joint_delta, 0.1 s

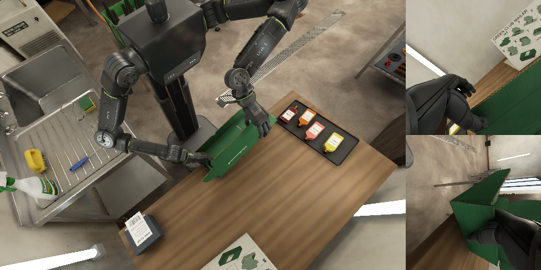R joints -4 44 -31 112 45 -33 -71, 424 -169 30, 65 -6 -76, 4 100 -5, 6, tips 15 41 105, 18 59 104, 3 58 105, -11 58 102, -23 61 92. L joints 116 22 -118 118 54 -67 106, 513 16 311, 17 -2 -99, -98 5 -17, 52, tips 13 -7 104, 18 -72 105, 3 -72 105, -10 -73 102, -23 -73 92. Torso joints 859. Base. Camera 664 -282 945, -38 21 -90, 65 75 -10

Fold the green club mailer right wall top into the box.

R505509494498527526483502t500499500i500501500m500501500r500502500l500503500 L498679454579435604473499t500500500i500500500m500500500r500500500l500498499 B500500500
